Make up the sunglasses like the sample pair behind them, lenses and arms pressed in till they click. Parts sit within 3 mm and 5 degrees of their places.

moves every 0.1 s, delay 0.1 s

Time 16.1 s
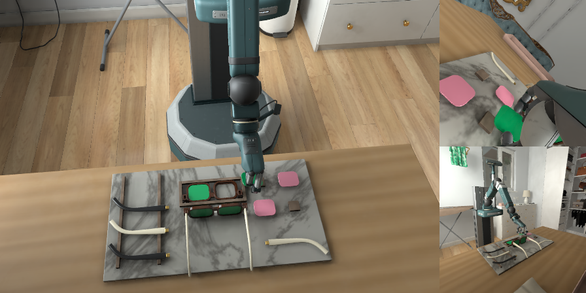C555 R516704368496599489509489401024t516519607i517573608m506544564e510589462

R469503494496501505500
R481508496
R491509498499500502500
hold
hold
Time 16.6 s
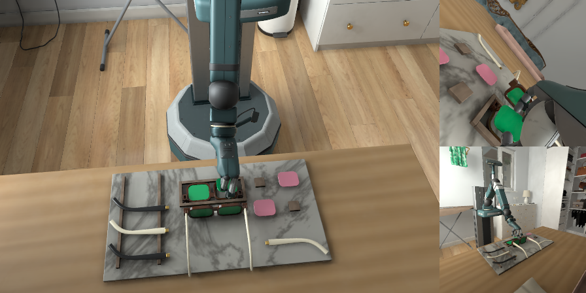C555 R503706366489598483510484402024t516519607i517573608m506544564e505592460

hold
R500501499500501499500
R500503498500502498500
R500504499500502498500
R500504499500502498500
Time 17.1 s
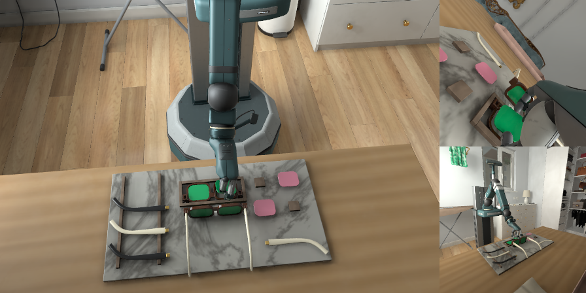C555 R502707365490598483507484402024t516519607i517573608m506544564e505593459

R500503500
R500502500
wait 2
Ri500497499
Rt500501500i500499500
Rt500499500i500501500
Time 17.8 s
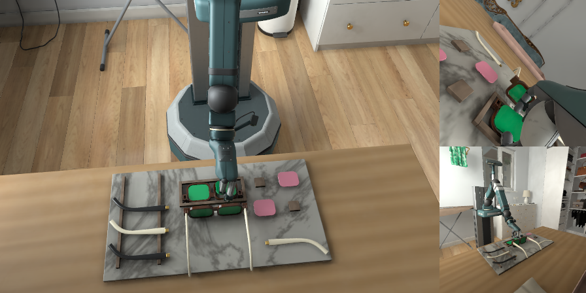C555 R502708365491598483506484402024t516519607i516573608m506544564e504594459

Rt499497500i499503500
hold
Rt500499500i500502500m500499504
Rm500500506
Rm500500506
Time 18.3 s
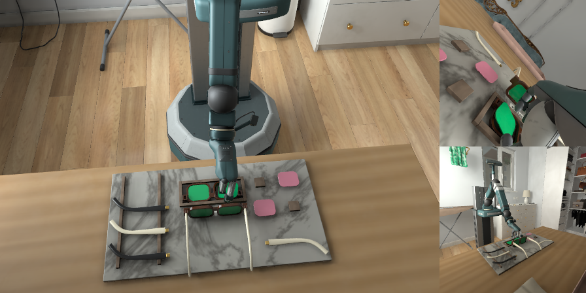C555 R503708365491598483506484402028t515517607i516576608m506544565e504594459

Rm500500505
R500498500m500500504
R499495501
R496484504498502499500
R492473507495503498500
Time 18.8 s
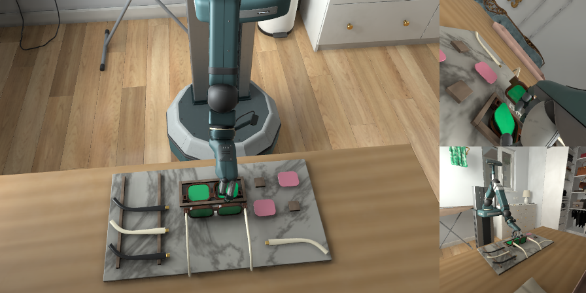C555 R502708365491598483506484402028t516517607i516576608m506544573e504593459

R485469510491506497500
R480471509488507496500
R479476508487508496500
R482480507489507497500
R485484505491505497500
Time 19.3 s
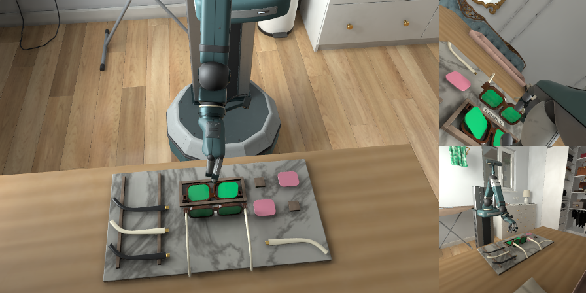C555 R494692369494594465493465407028t516517607i516576608m506544574e501582468

R489488503493504498500
R494494502496502499500
R497498501
hold
hold
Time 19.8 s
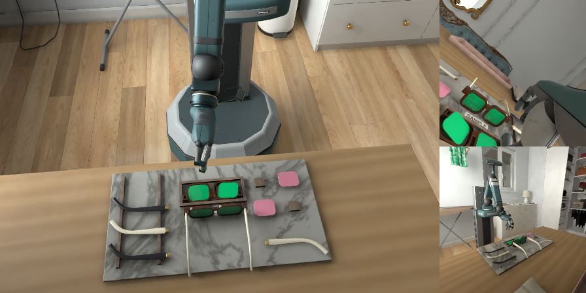C555 R490688370494590458488457410028t516517607i516576608m506544574e500581470

Ri500501500
Rt515508503i500507502m500500507
Rt538525501i501527509m498510532
Rt549545490i505551500m497553551
Rt538559475i507555487m498597528
Rt509561467i508534485m500597493
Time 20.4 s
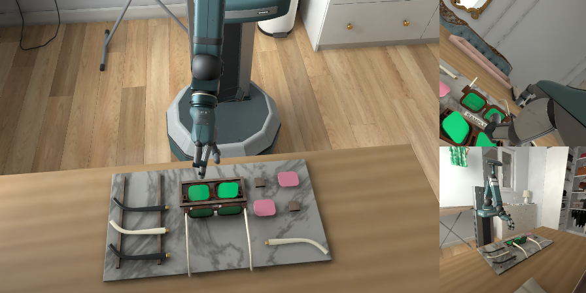C555 R490688370494591458488458410026t553539609i517605616m504556610e500581470

Rt489544474i506515489
Rt486523484i504505495m501511492
Rt492504499i498492508m500495504
Rt496487509i491463525m499454520
Rt489472515i490430528m500412500
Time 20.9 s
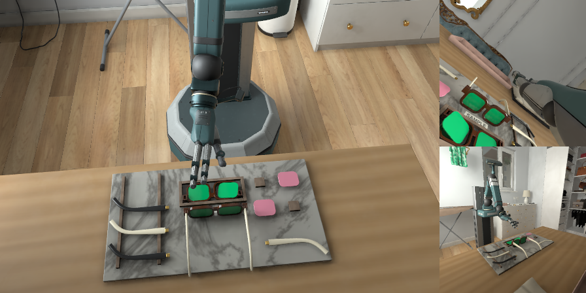C555 R490688370494591458488458410026t560601574i525640601m504646610e500581470

Rt477460509i495425516m502409463
Rt468459497i500444501m503445453
Rt477471493
Rt486482496
Rt492493497i500499500m500499494
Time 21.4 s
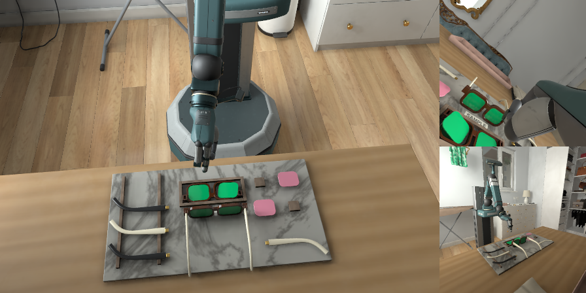C555 R490688370494591458488458410000t530552585i517549625m506544581e500581470

R502501499t495498497
R510508496500498500500t498500497
R518516493500496500500t499499498
R525522491500495500500t499500498
R527523491500495500500t499500499
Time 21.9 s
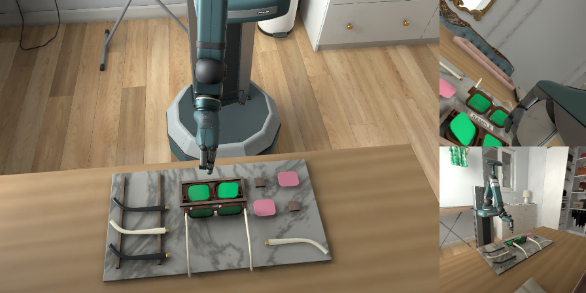C555 R494691369495591458490458410000t522544581i517548625m506543575e501583467

R525522492500496500500
R520520494500496500500
R513517496
R506514498
R502510500
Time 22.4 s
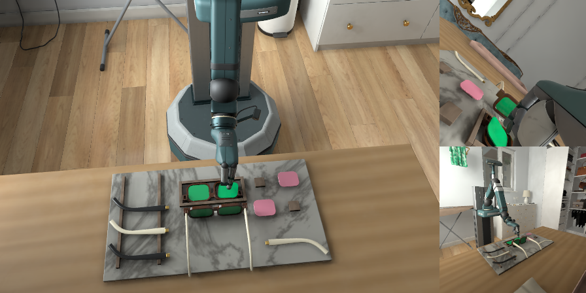C555 R505703365498591458497458409000t521544580i517548625m506543575e505593459

R500506500
R499503501
R498502501
R498502501
R498503501i500499500
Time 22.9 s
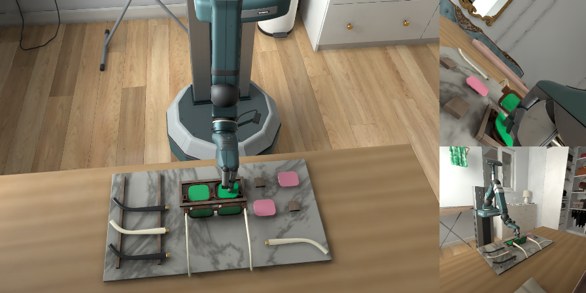C555 R505705365498591458497458409000t521544580i517548625m506543575e505594458

R497504502500501500500
R497504502
R497504502
R498504503
R498504502i500498499
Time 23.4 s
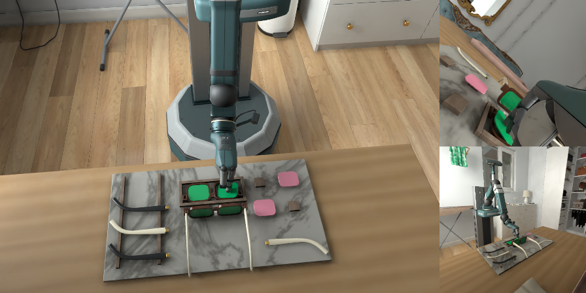C555 R504706366498590457496457410000t521544580i517549625m506543575e505594458

R499504501
hold
hold
Ri500499500
hold
